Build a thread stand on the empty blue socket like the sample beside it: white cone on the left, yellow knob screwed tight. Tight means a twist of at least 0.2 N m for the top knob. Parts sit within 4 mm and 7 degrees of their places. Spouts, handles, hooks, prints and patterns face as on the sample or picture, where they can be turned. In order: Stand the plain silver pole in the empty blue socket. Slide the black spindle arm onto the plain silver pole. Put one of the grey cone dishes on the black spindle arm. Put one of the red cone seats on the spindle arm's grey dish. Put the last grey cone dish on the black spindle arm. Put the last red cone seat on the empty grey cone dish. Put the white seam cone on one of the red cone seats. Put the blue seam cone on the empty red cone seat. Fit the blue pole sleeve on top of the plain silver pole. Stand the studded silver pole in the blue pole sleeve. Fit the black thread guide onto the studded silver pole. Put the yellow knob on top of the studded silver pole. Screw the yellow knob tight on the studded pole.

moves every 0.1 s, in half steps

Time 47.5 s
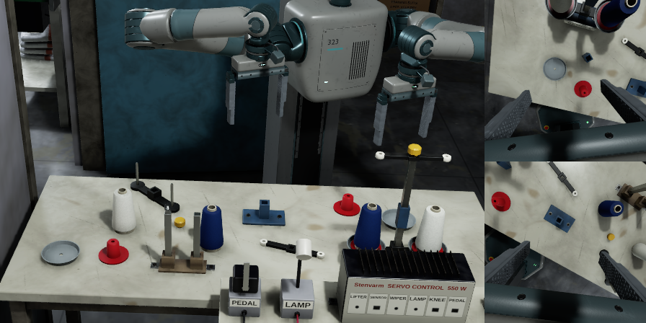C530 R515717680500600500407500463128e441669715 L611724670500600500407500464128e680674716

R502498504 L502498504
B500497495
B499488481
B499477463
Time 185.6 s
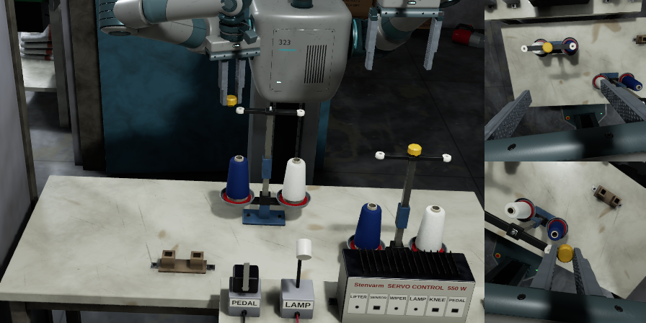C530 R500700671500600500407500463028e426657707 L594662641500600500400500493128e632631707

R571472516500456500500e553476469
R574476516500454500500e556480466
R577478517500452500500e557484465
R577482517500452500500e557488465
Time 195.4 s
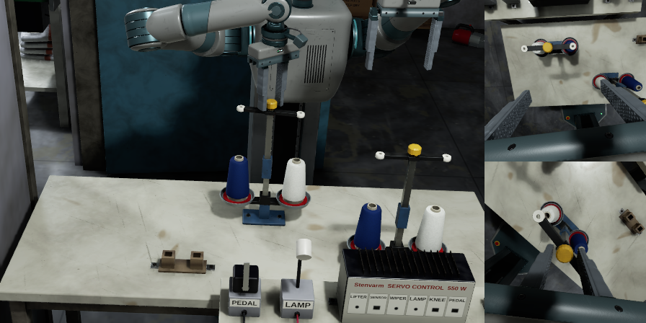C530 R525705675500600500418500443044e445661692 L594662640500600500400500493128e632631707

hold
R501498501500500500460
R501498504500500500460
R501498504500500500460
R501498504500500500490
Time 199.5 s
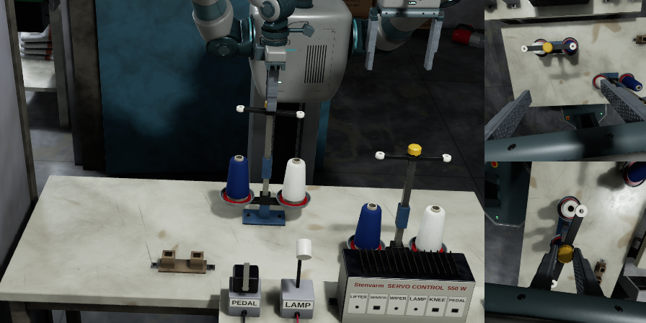C530 R525706675500600500504500400042e466607730 L594662640500600500400500493128e632631707

hold
R500498503
hold
R501498504500468500500e465532464
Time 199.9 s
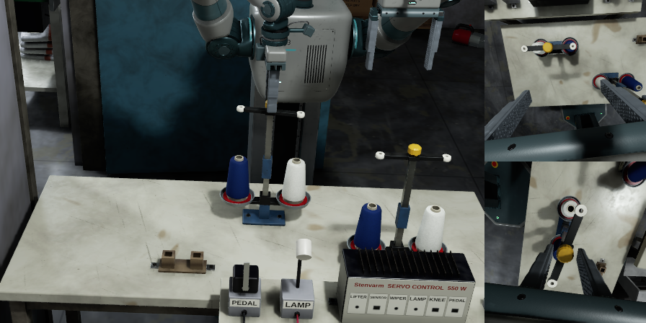C530 R525706675500600500504500400044e466607729 L594662640500600500400500493128e632631707

R501498504500422500500e438560440
R500500503500382500500
R497500500500364500500
R499498501500360500500
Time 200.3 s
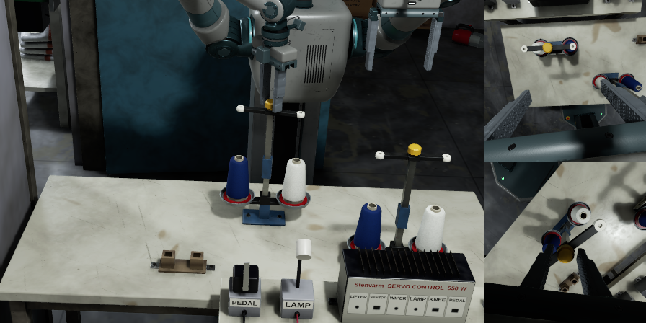C530 R525706675500600500564500423044e456617721 L594662640500600500400500493128e632631707

R500496503500358500500
R501498504500358500500e468558453
R501498501500358500500
R501500501500358500500
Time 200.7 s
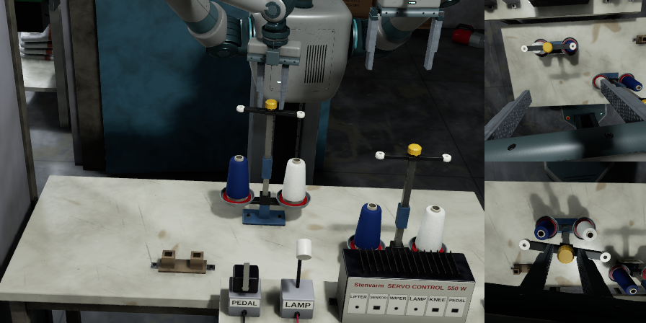C530 R525705675500600500600500494044e449626713 L594662640500600500400500493128e632631707

R501498501500358500500e481554461
R500498503500358500500
R500498503500358500500e488550465
R500498503500356500500
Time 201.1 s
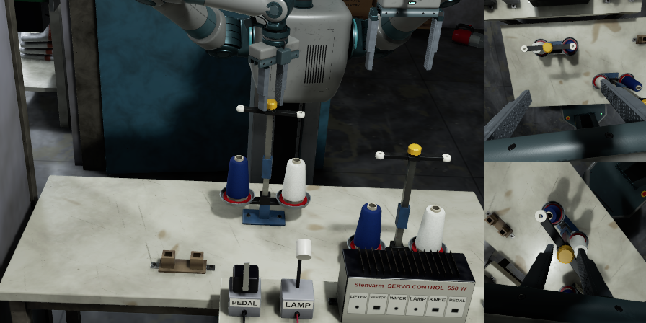C530 R525705675500600500572500570044e446635707 L594662640500600500400500493128e632631707

R501500501500356500500e492548467
R501500501500356500500
R501500501500358500500
R500498503500358500500e497546470
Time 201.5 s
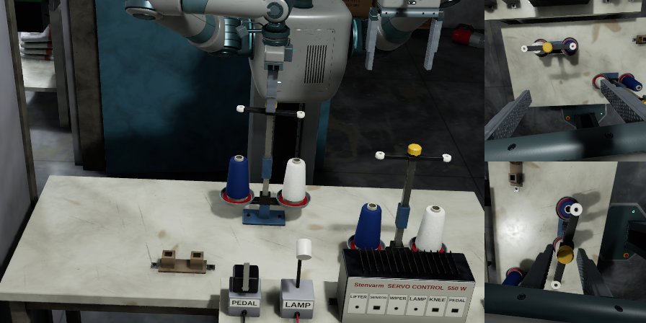C530 R525706675500600500497500600044e444643702 L594662640500600500400500493128e632631707

R500498503500358500500
R500498503500358500500
R501498504501358501500e504544472
R501498501500358500500
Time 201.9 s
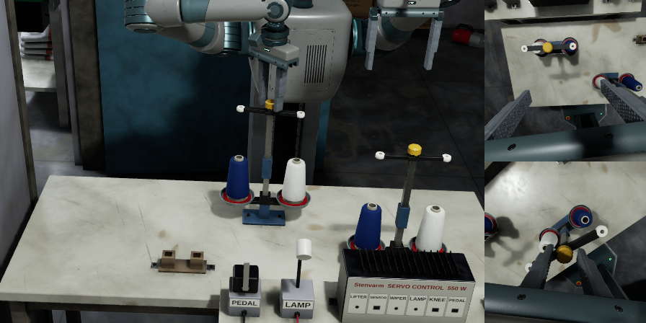C530 R524705675500600500424500565044e444651697 L594662640500600500400500493128e632631707

R501498501500356500500e505540476
R501500501500356500500
R500500503499356501500
R503500503499358501500e510542475
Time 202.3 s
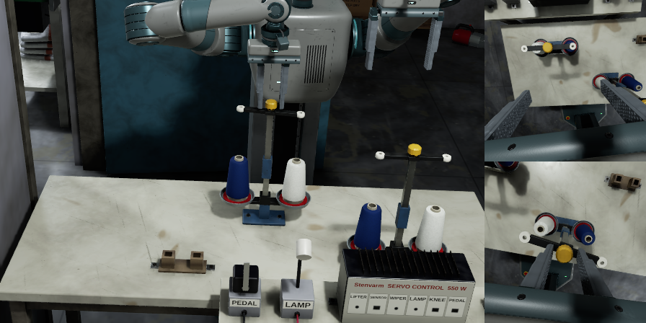C530 R525706675500600500401500488044e444658694 L594662640500600500400500493128e632631707

R501498504500360500500
R501498501500390500500
R500498503500434500500
hold
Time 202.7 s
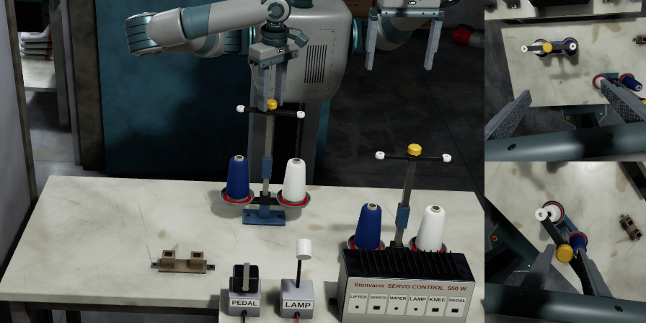C530 R525706675500600500424500435044e445663691 L594662640500600500400500493128e632630707

hold
hold
hold
R501498501500502500460
R501498501500502500460
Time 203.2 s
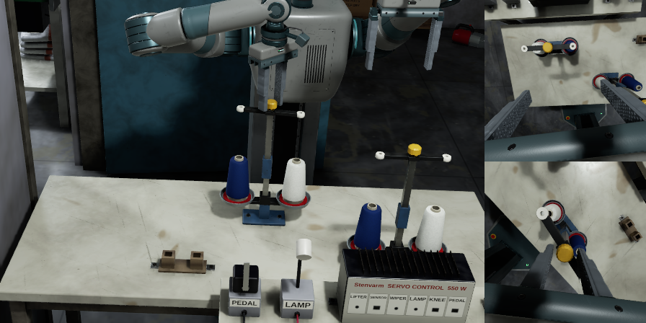C530 R524706675500600500425500434039e445664691 L594662640500600500400500493128e632630707

R501498501500500500461
hold
hold
hold
R503498503500514500500e500480508
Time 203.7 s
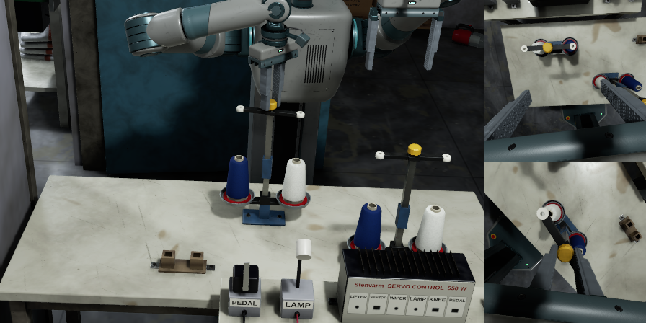C530 R525705675500600500425500434029e445664691 L594662640500600500400500493128e632630707

R503498503500556500500e498454521
R501498504500600500500
R500498503500628500500e494450527
R500498503500638500500
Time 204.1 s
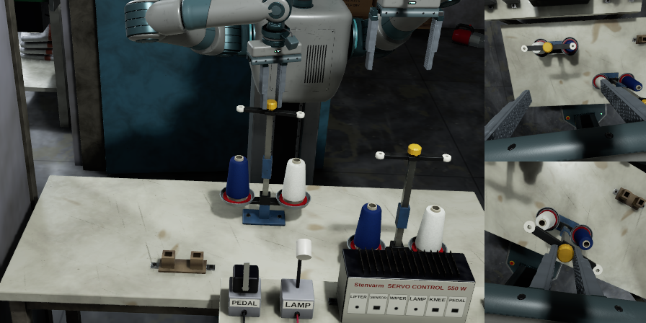C530 R525706676500600500401500483029e444656694 L594662641500600500400500493128e632630707

R501498501500642500500e499458523
R501498501500642500500
R500498503500644500500e503460521
R500498503500642500500
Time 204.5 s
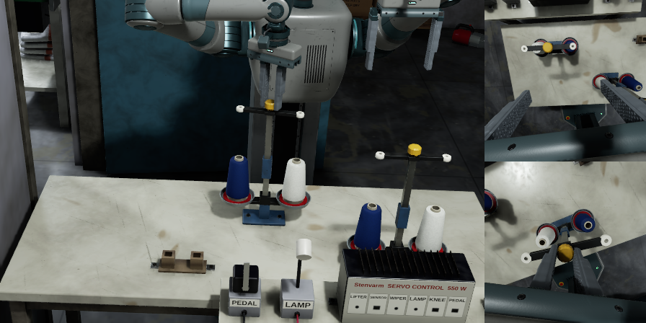C530 R525706675500600500421500561029e444649698 L594662640500600500400500493128e632631707

R500498503499638501500e506458524
R500498503499634501500
R501498501499634501500
R500498503500638500500
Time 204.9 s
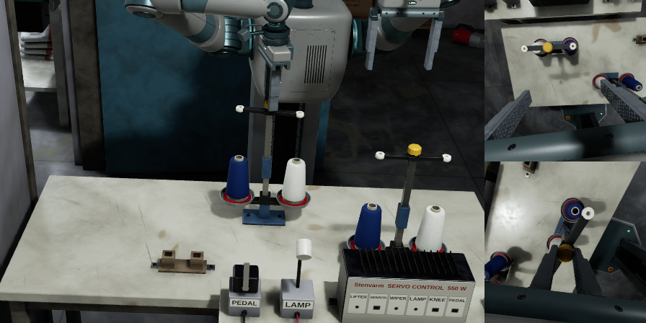C530 R525706675500600500478500597029e444642703 L594662640500600500400500493128e632631707

R500498503500642500500
R500498503500642500500
R500498503500642503500e516456523
R501498501500642503500
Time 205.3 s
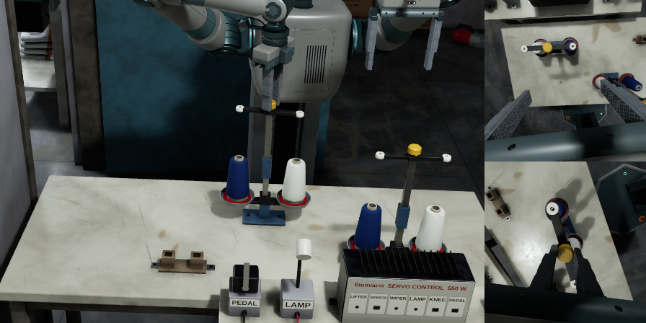C530 R525706675500600500564500577029e445636707 L594662640500600500400500493128e632631707

R501498501500642503500e523448531
R500498503500644500500
R500498503500644500500e527448535
R500498503500642500500
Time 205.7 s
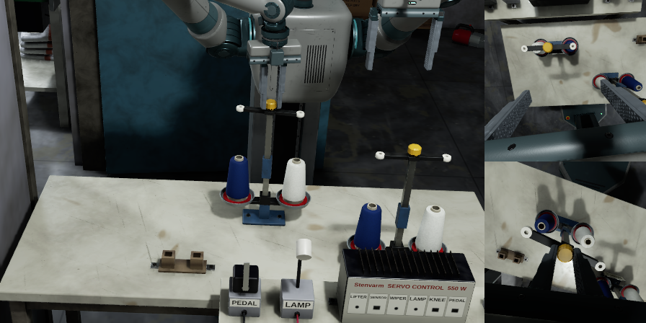C530 R525706675500600500599500514029e449627713 L594662640500600500400500493128e632631707

R500498503501642501500
R501498501501642501500e542446538
R501498501501644501500
R500498503501642501500
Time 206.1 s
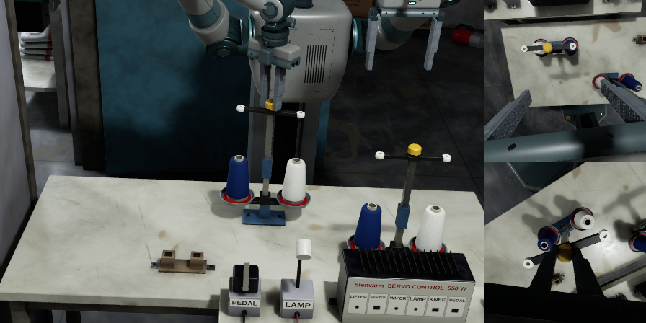C530 R525706675500600500571500429029e454618720 L594662640500600500400500493128e632631707

R500498503500642500500
R500498503500634500500
R500498503500598500500
hold
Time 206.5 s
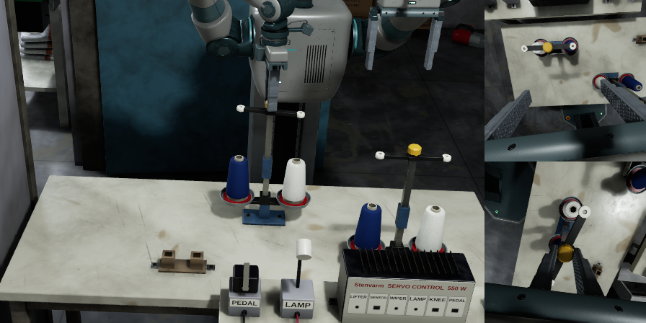C530 R525706675500600500508500400029e462610727 L594662641500600500400500493128e632631707

hold
hold
hold
hold
R503498503500500500515
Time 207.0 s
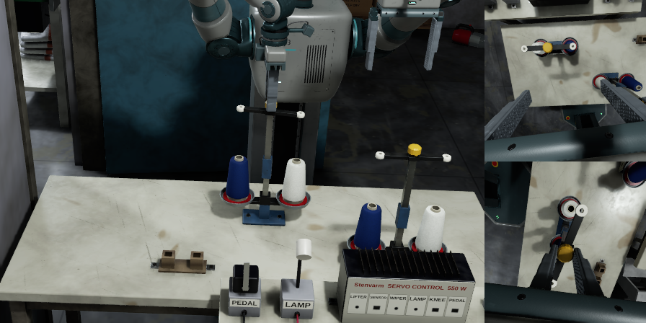C530 R525706675500600500505500400029e463609728 L594662640500600500400500493128e632631707

hold
hold
hold
R500500503501476501500
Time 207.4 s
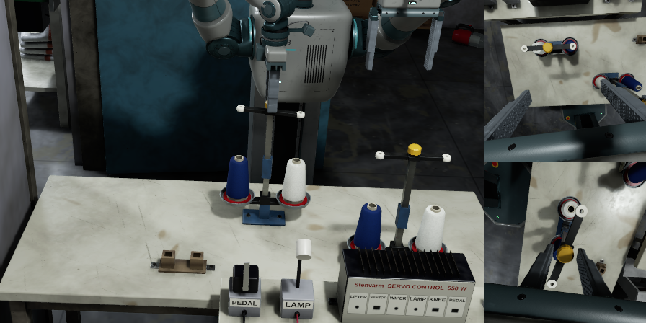C530 R525706675500600500505500400044e463609728 L594662640500600500400500493128e632631707

R500500503500430500500
R500500503500388500500
R499498501500366500500
R499498501500360500500
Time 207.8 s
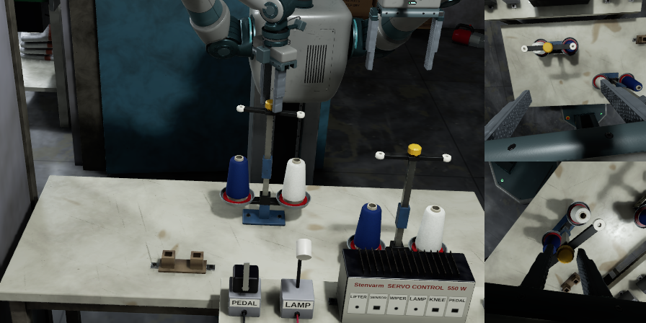C530 R525706676500600500561500421044e457615722 L594662640500600500400500493128e632631707

R499498501500358500500
R500498503500356500500
R500498503500356500500e470558455
R500498503500356500500
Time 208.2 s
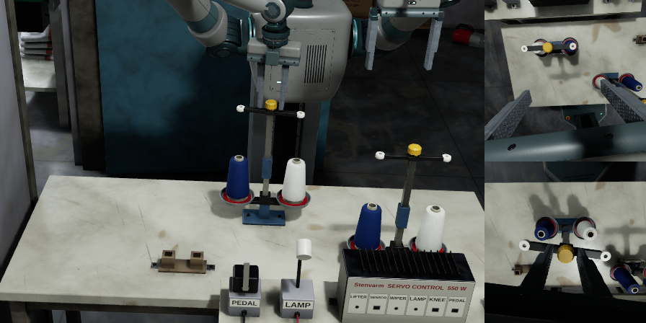C530 R525706675500600500598500482044e450625714 L594662640500600500400500493128e632631707

R500500503500356500500
R500500503500356500500e482554459
R501500501500358500500
R501498501500358500500
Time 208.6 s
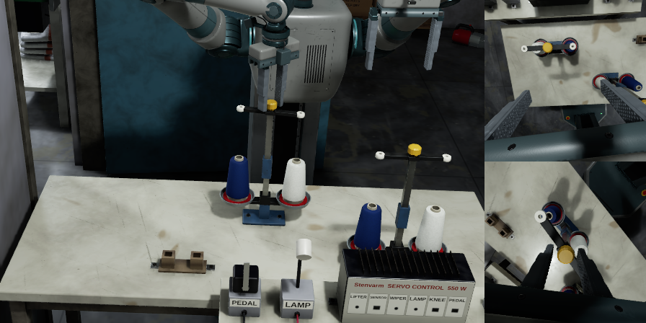C530 R525706675499600500573501569044e446634708 L594662640500600500400500493128e632631707

R503498503501356499500e490550466
R500498503501356499500
R500498503500356500500
R500498503500356500500e496548469
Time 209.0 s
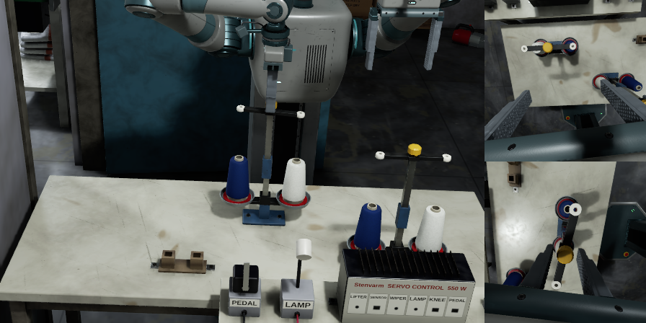C530 R524706675500600500498500600044e444642702 L594662640500600500400500493128e632631707

R501500501500356500500
R501500501500356500500e501544472
R501500501500358500500
R500498503500358500500
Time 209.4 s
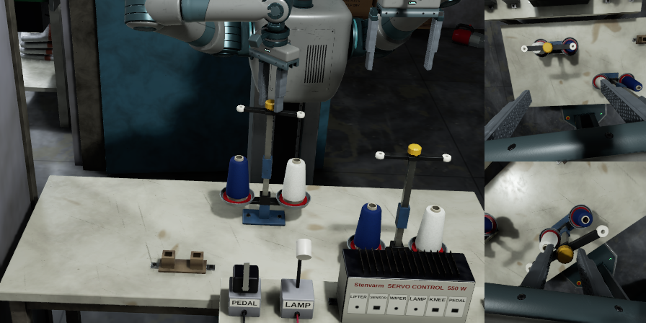C530 R525706675500600500425500566044e444650698 L594662640500600500400500493128e632630707

R500498503500356500500e504544475
R501498504500356500500
R501498501500356500500
R501498501499356501500e508540476
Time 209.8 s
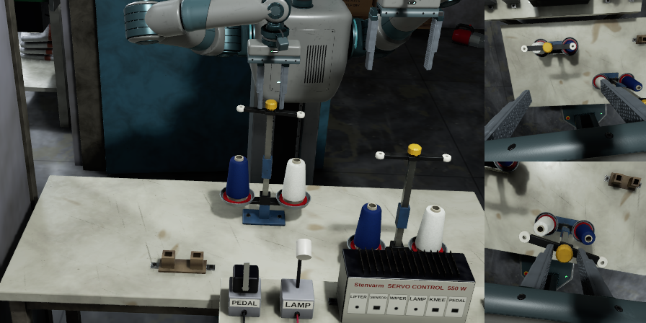C530 R525706675500600500401500488044e444657694 L594662640500600500400500493128e632631707

R501498501499356501500
R503498503499382501500
R501500504500426500500
hold
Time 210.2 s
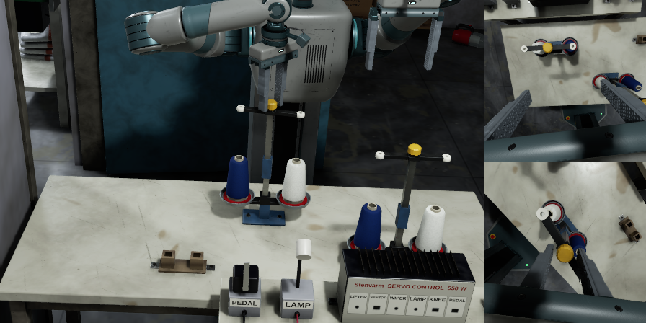C530 R525706675500600500426500433044e445663691 L594662640500600500400500493128e632630707

hold
hold
hold
R501498501500500500460
R501498501500500500460
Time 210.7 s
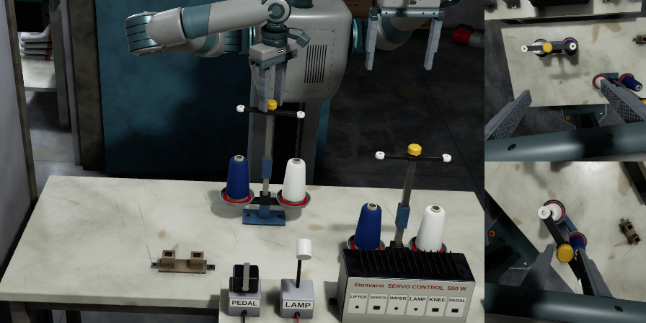C530 R525706675500600500427500431030e445663691 L594662640500600500400500493128e632630707

R501498501500500500460
R501498501500500500490
R500498503500500500490
R500498503500500500490
R500498503500508500500e501488504
R503498503499546501500e496458520
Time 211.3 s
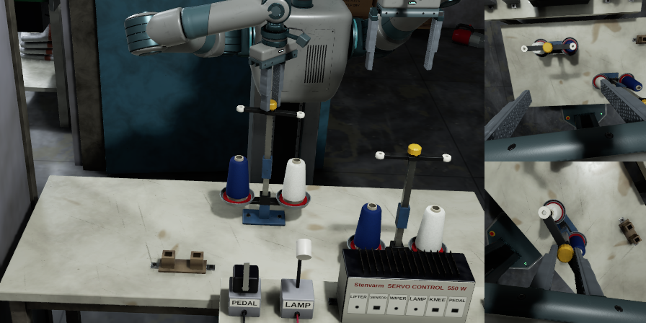C530 R525706675500600500427500432028e445663691 L594662640500600500400500493128e632630707

R503498503499590501500
R500498503500626500500e496446528
R500498503500640500500
R499498501500644500500
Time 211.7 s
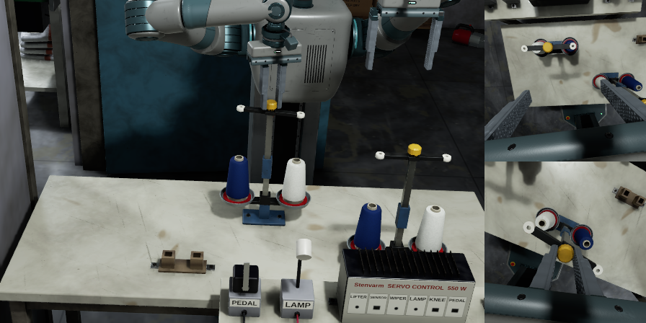C530 R525706675500600500401500485028e444654696 L594662641500600500400500493128e632630707

R500498503500644500500e503458521
R501498501500644500500
R501498501500642500500e506454524
R500498503499638501500
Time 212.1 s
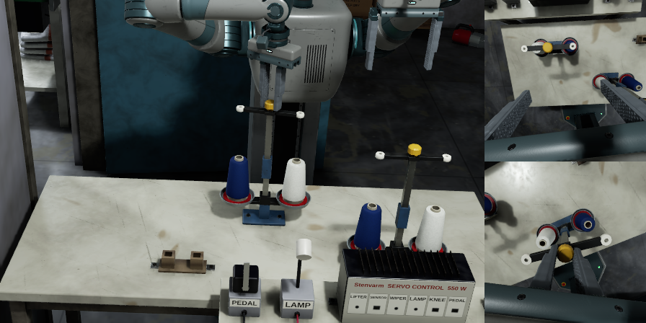C530 R525706675500600500417500555028e444647700 L594662640500600500400500493128e632630707

R500498503499636501500
R500498503500636500500
R500498503500640500500
R500498503501642501500
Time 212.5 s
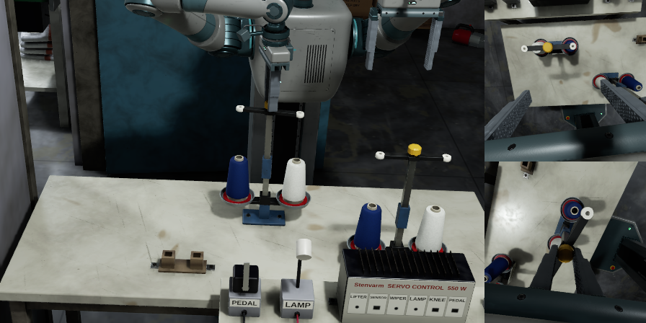C530 R525706675500600500491500600028e444641703 L594662640500600500400500493128e632630707

R500498503501642501500
R501498501501642501500e518456526
R500498503500644503500
R500498503500644503500
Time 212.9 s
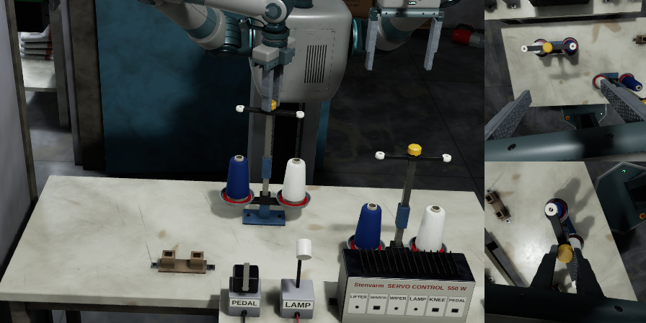C530 R525706675500600501567500574028e447633708 L594662640500600500400500493128e632631707

R500498503499644501500e524450532
R500498503500644500500
R500498503500644500500e534444537
R500498503501644501500
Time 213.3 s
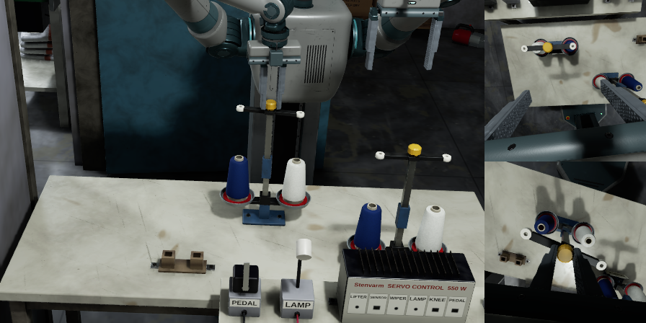C530 R525706675501600500600499499028e450625714 L594662640500600500400500493128e632631707

R501498501501644501500
R501498501501644501500
R500498503501644501500e555444542
R500498503500644500500
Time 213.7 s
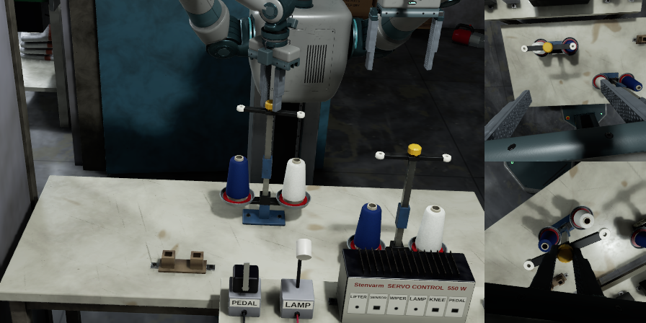C530 R525706675500600500574500433028e457615722 L594662640500600500400500493128e632631707

R500498503499640501500
R501498504499606501500
R501498501501560501500
hold
